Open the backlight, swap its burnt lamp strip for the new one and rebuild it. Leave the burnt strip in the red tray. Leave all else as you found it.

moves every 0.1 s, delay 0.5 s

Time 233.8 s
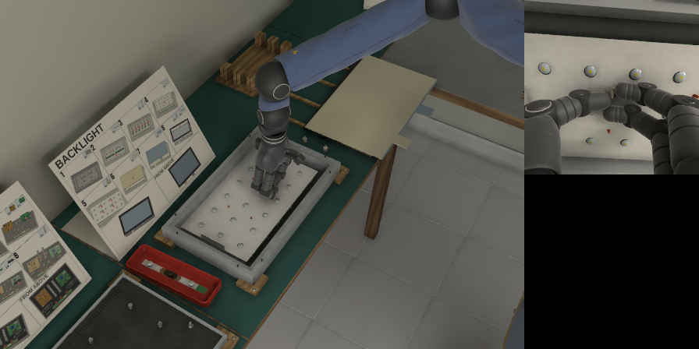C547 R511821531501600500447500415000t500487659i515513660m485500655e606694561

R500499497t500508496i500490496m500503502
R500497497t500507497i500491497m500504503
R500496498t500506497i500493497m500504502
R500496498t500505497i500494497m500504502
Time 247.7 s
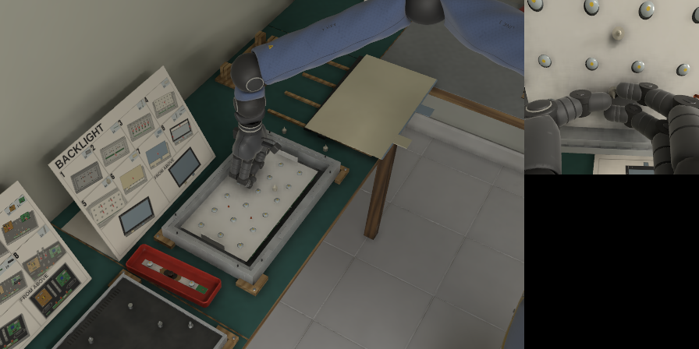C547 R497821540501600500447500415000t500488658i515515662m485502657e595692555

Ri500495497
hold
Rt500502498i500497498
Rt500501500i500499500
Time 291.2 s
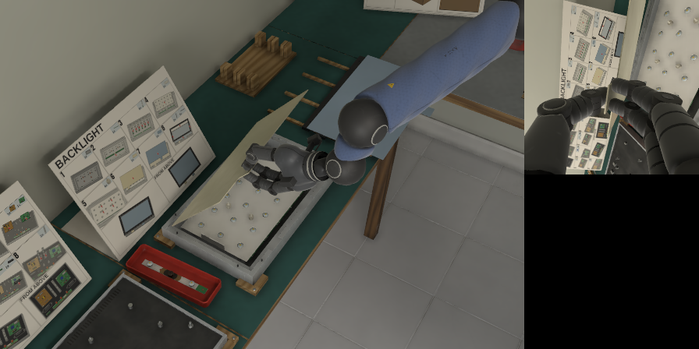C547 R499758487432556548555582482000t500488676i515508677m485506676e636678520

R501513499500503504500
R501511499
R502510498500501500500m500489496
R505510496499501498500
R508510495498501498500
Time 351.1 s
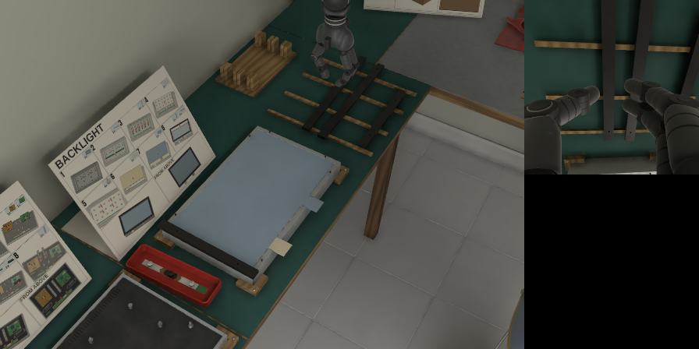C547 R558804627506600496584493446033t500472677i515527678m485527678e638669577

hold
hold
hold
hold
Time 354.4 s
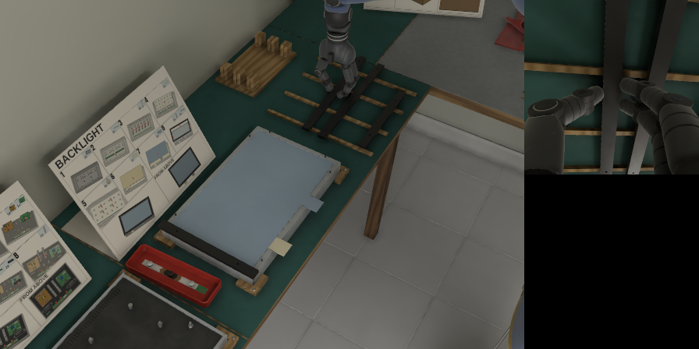C547 R561821632507600496586492449021t500477677i515520679m485521679e633683575

hold
hold
hold
hold
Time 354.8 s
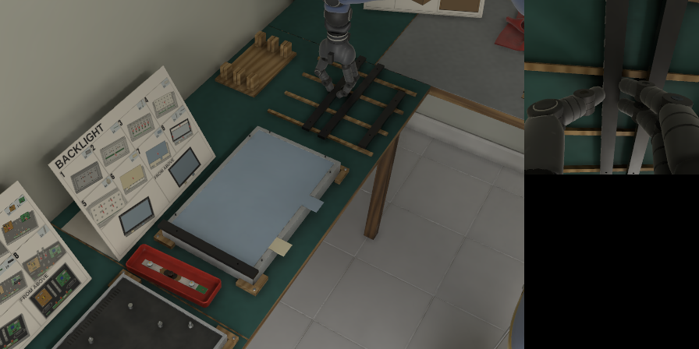C547 R561821632507600496586492449017t500479676i515519678m485519678e633683575

R501496498
R501494498
R501487499
R500478498
R498465496
R493458490
R483461479
R473469469
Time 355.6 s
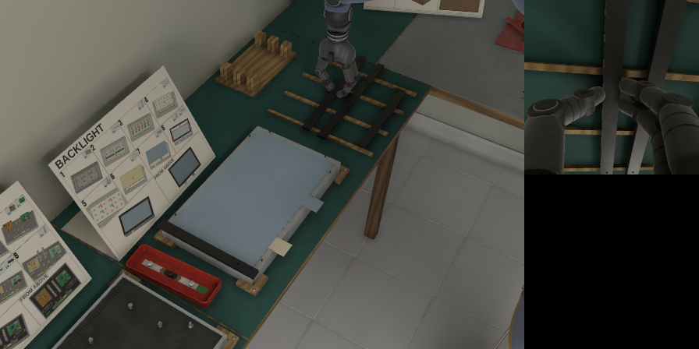C547 R561820632507600496586492449017t500479676i515519678m485520678e633682575

R465482461
R463492458500501500500
R462498456e471502490
R462498457
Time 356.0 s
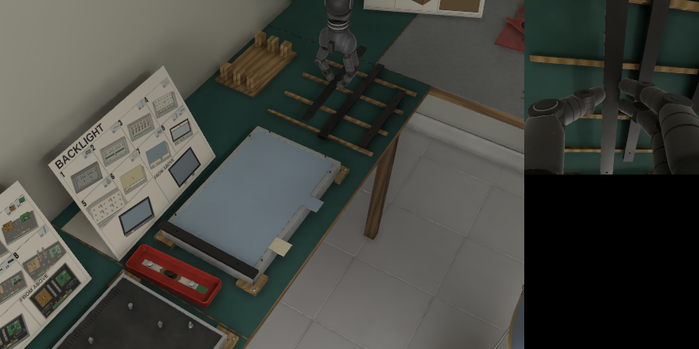C547 R559808631506600497586493449017t500479676i515519678m485520678e637675577

R461498456
R463498457499500500500
R462498456
R462498457
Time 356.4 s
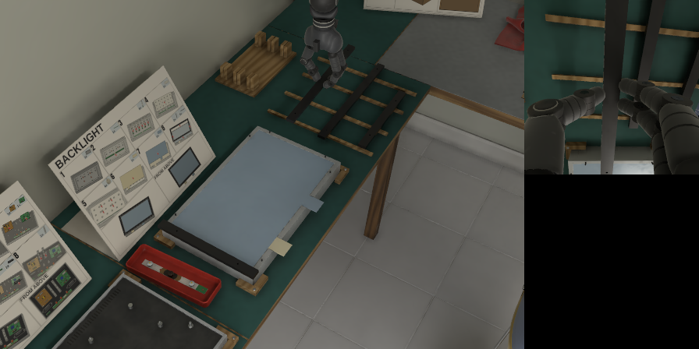C547 R546800617506600497586493449017t500479676i515519678m485520678e632670575

R462498456
R462498457500501500500
R462498457
R462498456e461505476
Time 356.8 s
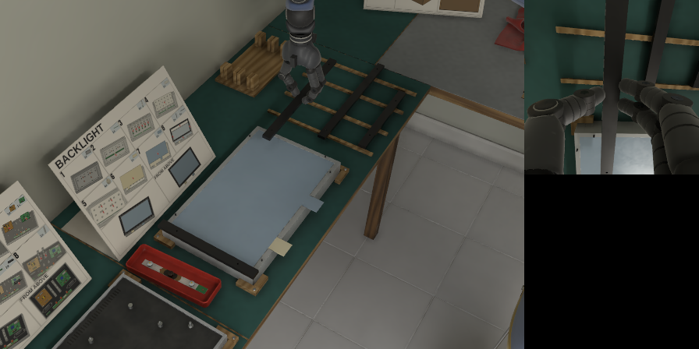C547 R530800599506600497585493448017t500479676i515519678m485520678e621671571

R463498457e463504475
R462498456500500501500e462506472
R463498457
R462496458
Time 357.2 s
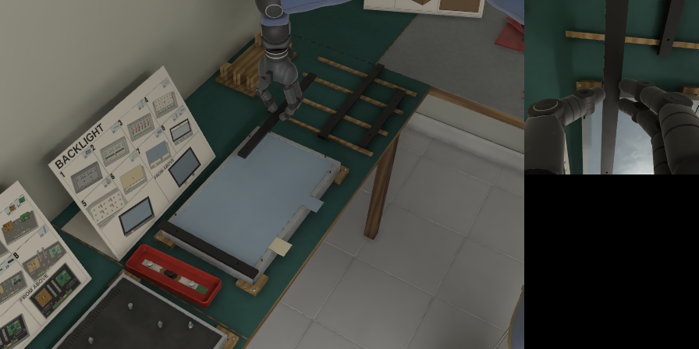C547 R514800582507600497585493448017t500479676i515519678m485520678e608672565

R463500457
R462498457
R464500459
R469504464
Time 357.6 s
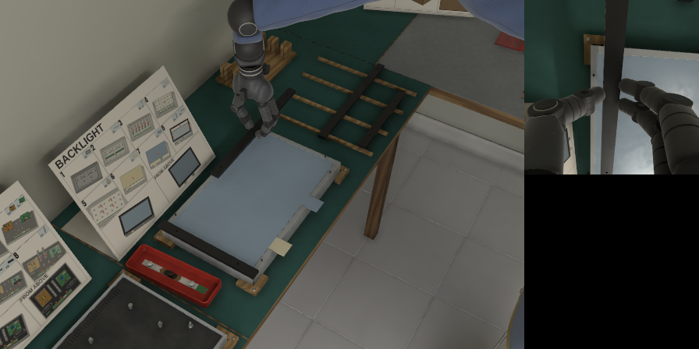C547 R498800565507600496585492448017t500480676i515519678m485520678e594674556

R481512477
R492518489
R500515498
R501508499
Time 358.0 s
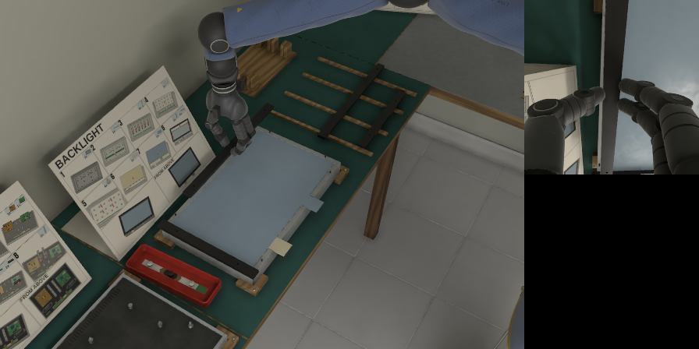C547 R481800547506600496585493447017t500480676i515519678m485520678e579676543

R501502499
R500501498
hold
hold
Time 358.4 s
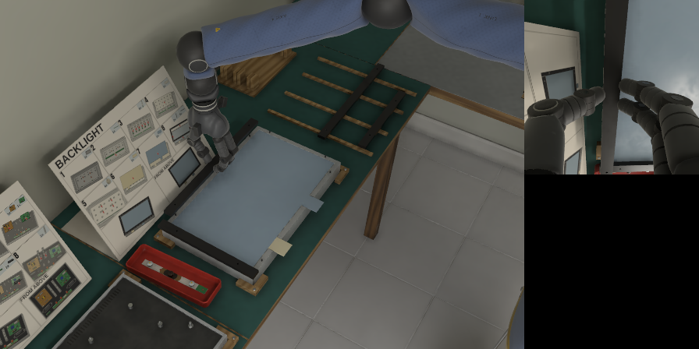C547 R472805538507600496585492447017t500480676i515519678m485520678e570681533

hold
hold
hold
R502498498
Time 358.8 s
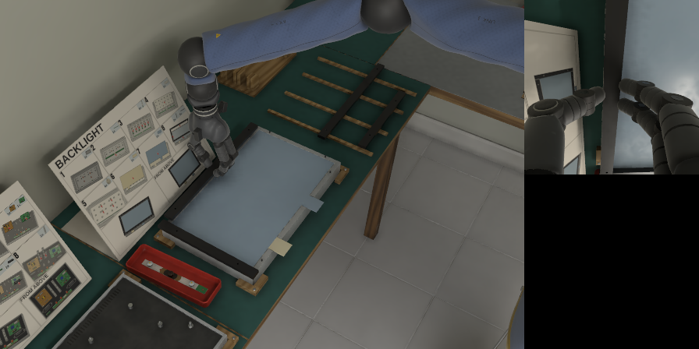C547 R472808538506600496585493447017t500480676i515519678m485520678e570683532

R502498499
hold
hold
hold
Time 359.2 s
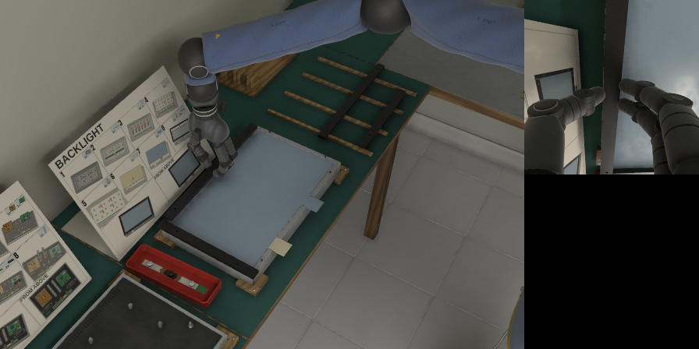C547 R472808538506600496585493447017t500480676i515519678m485520678e570683532

R501500499499501497500
R500501498498502494500
R499502497
R500502498
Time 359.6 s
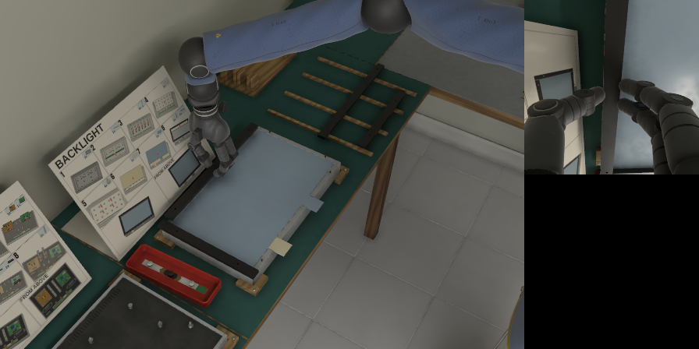C547 R472808538506600496585493447017t500480676i515519678m485520678e570683533

hold
hold
Rt500524489m500479491
hold
hold
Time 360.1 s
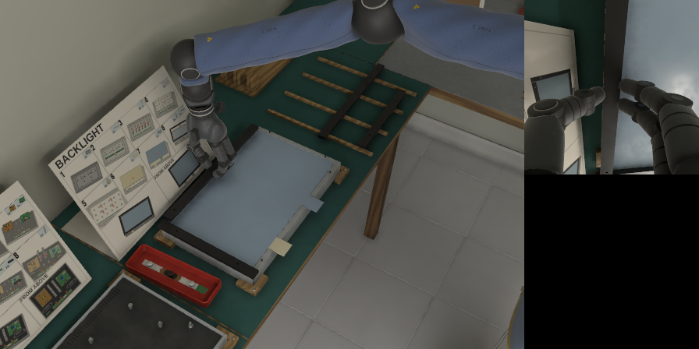C547 R472809537511599494583487446017t500480676i515519678m485520678e565685526

R501500497
R501501497
R502501497
R502500498
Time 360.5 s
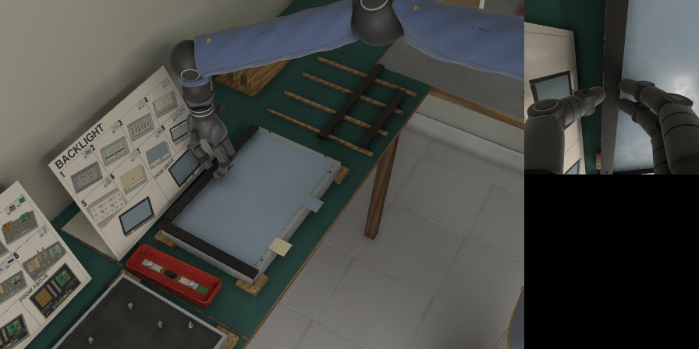C547 R472809538511599494583487446017t500479676i515519678m485519678e565685526

R501501498
R501502498
R501502498
R501502498
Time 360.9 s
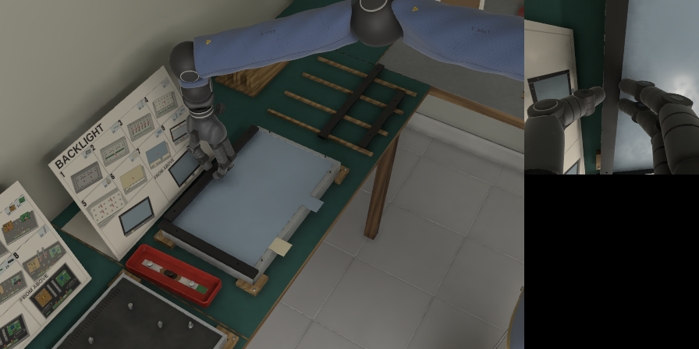C547 R472810537511599494583487446017t500479676i515519678m485519678e564686525

R501500498
hold
hold
Rt500513495i500489496m500489496
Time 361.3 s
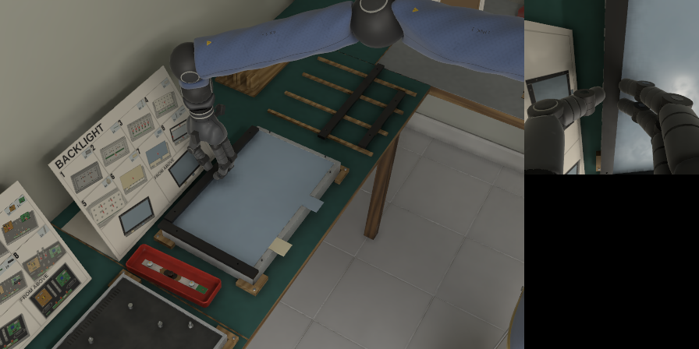C547 R472811537511599494583487446017t500479676i515519678m485519678e564686525

Rt500501500i500499500m500499500
Rt500498500i500501500m500501500
Rt500497500i500503500m500503500
Rt500497500i500503500m500503500
Rt500495500i500506500m500506500
Rt500495500
Rt500497500m500503500
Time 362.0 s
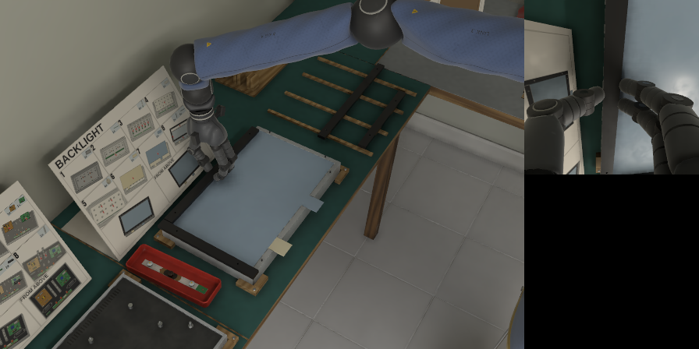C547 R472811537511599494583487446020t500478676i515520678m485521678e564687525

hold
hold
hold
hold
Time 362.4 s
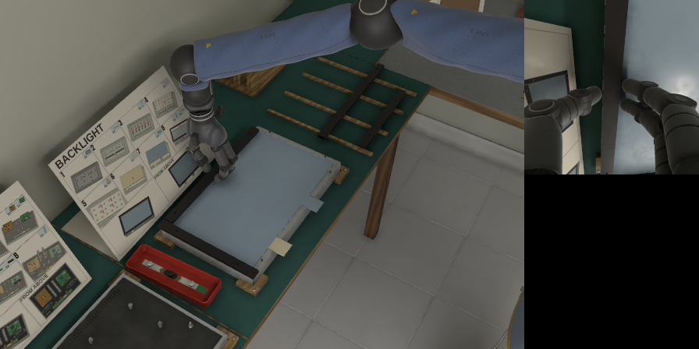C547 R472812537511599494583487446029t500473676i515525678m485525678e564687525

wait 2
R501493498
R501486498
R498485502502500503500
R492492507505499509500
R489497510505499510500
R490498507503500506500
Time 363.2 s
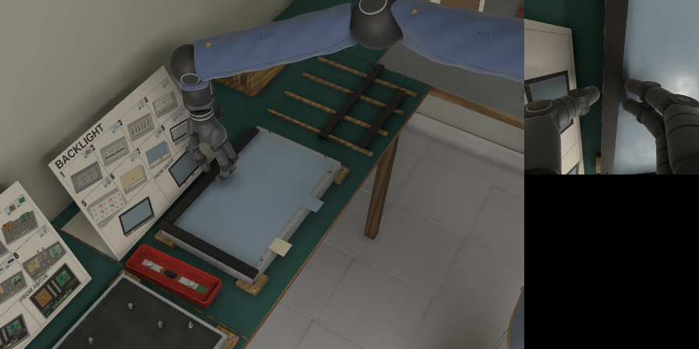C547 R472812537511599494583487446033t500471676i515527678m485527678e564687525

R492500503
R497503500
R500505499
R502505499
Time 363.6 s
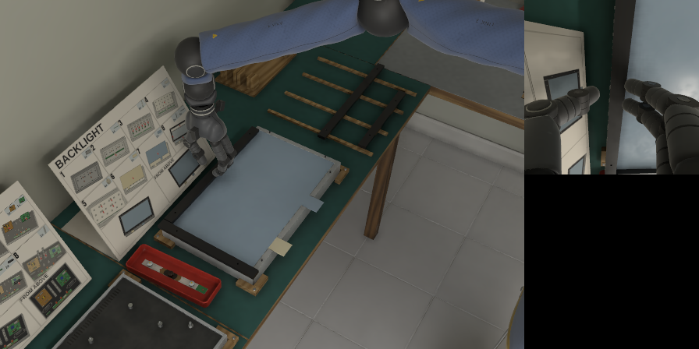C547 R470808540504600499584496446033t500471676i515527678m485527678e568683530

R502508499
R501510499
R501508499
R501505499m500502501
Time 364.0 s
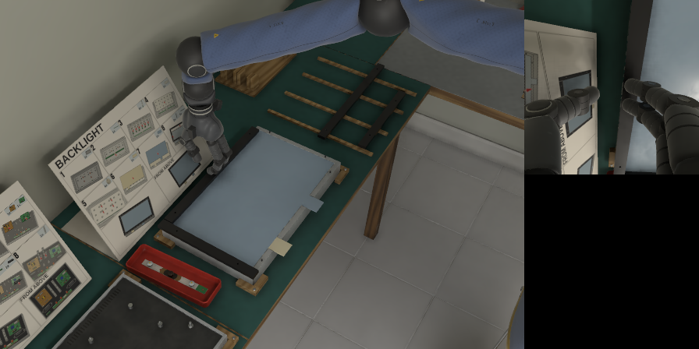C547 R467808541501600500584499446033t500471676i515527678m485527678e569683531

R501501499m500502502
R501497499
R502495499
hold
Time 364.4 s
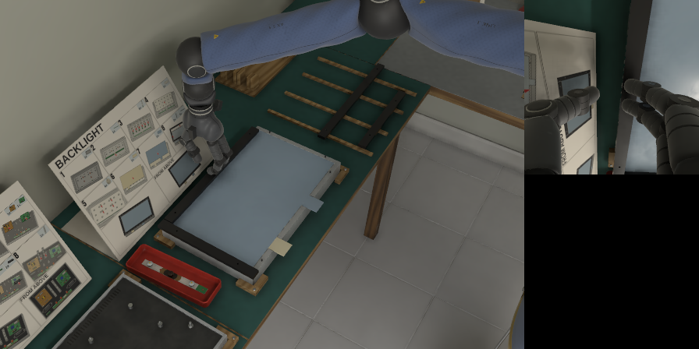C547 R467809541501600499584499446032t500471676i515526677m485526677e568684530

R502496498500500501500
hold
Rm500499499
R500500499
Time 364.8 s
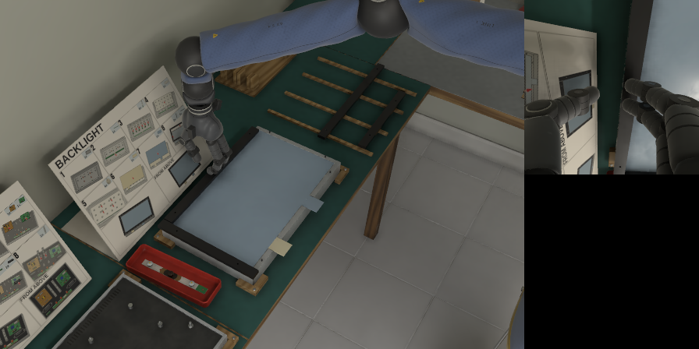C547 R467808542501600500584499446033t500471676i515527678m485527678e568684530

R500503499
R501506499
R501507498
R501510498
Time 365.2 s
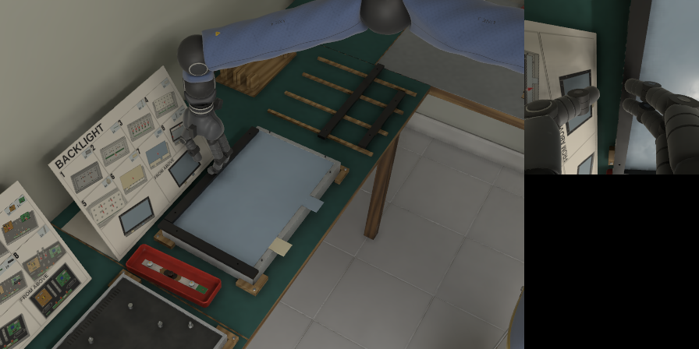C547 R467808541500600500584500446033t500471676i515527678m485528679e570683532

R501512499m500501501
R501511499
R501506499m500502502
R501501499i500501502m500503502
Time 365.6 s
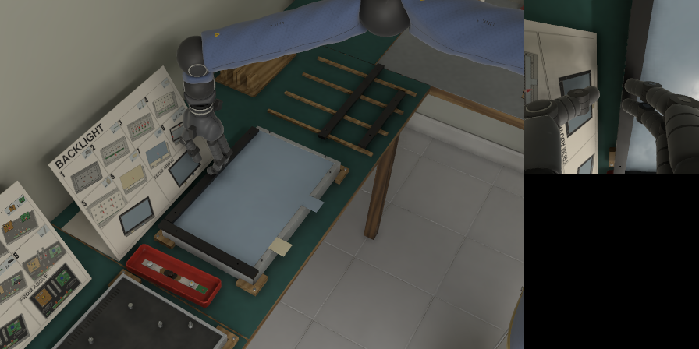C547 R467809542501600500584499446033t500471676i515527678m485526678e569684531

R501496499
R501494498i500501502m500503502
hold
R502495498i500500499m500500499
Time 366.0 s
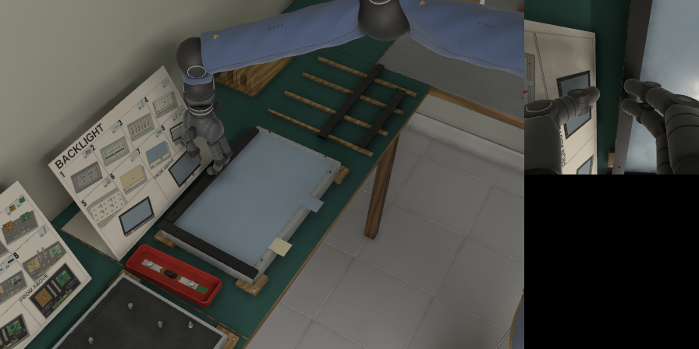C547 R467809541501600499584498446032t500471676i515526677m485525677e568685530

Rm500499499
Rm500499499
R501493500
R503483501
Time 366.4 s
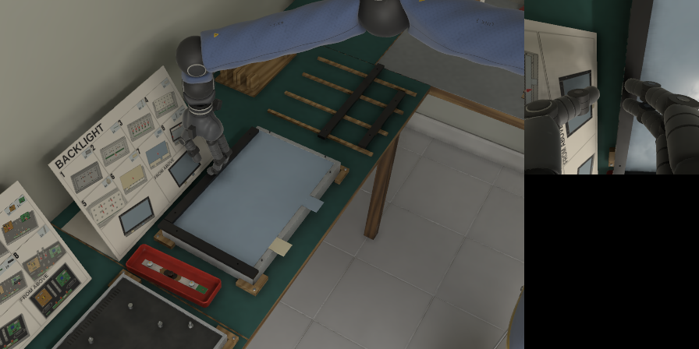C547 R467808542501600500584499446034t500471676i515528679m485528679e569684531

R514478509e510485514
R530481521
R544489531500500500500
R551495537
